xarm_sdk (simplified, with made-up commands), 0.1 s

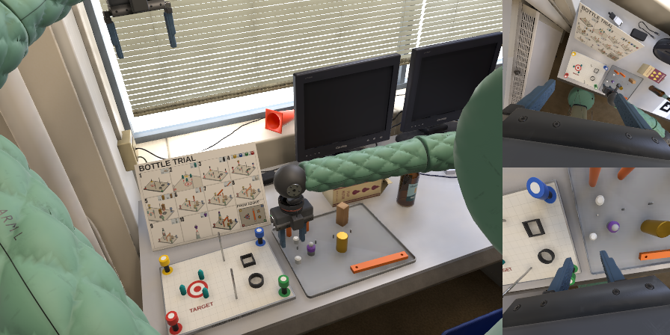R 696 -132 857, 1 1 -100, -14 -99 -1, 50. L 897 104 1414, 0 0 -100, 0 -100 0, 110. Base. Camera 67 251 1585, 77 -34 -54, -46 -88 -10
right.set_servo_cartesian([695.6, -131.7, 857.1, -179.5, -0.4, -8.2])
right.set_gripper_position(389)
left.set_servo_cartesian([897.1, 104.1, 1414.1, -179.9, 0.1, 0.0])
left.set_gripper_position(850)
base.move(0.0, 0.0, 0.0)

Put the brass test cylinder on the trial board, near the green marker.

right.set_servo_cartesian([686.3, -189.1, 857.5, -179.8, -0.2, -8.2])
left.set_servo_cartesian([897.3, 103.8, 1414.1, -179.9, 0.1, 0.0])
